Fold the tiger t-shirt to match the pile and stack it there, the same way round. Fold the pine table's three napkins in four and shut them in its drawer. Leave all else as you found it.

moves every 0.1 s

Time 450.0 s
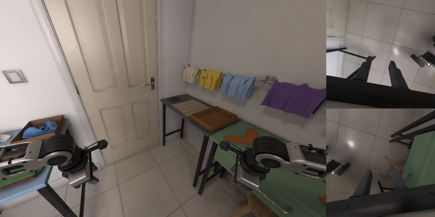C527 R569609315501597526551477583041e627543255 L434609317501597526549522416039e378543264 E500528

B500500586
B500500586
B500500587
B500500587
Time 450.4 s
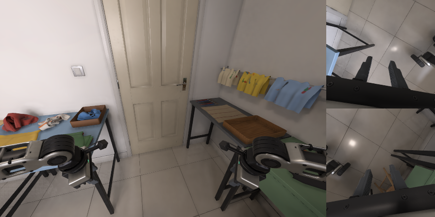C527 R569609315501597526551477583041e627543255 L434609317501597526549522416039e378543264 E500528

B500500586
B500500585
B500500585
B500500585
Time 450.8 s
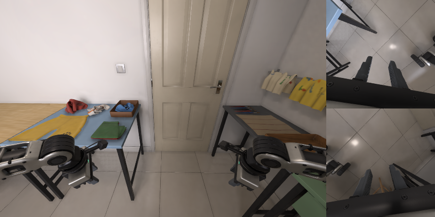C527 R569609315501597526551477583041e627543255 L434609317501597526549522416039e378543264 E500528

B500500584
B500500582
B500500580
B500500578
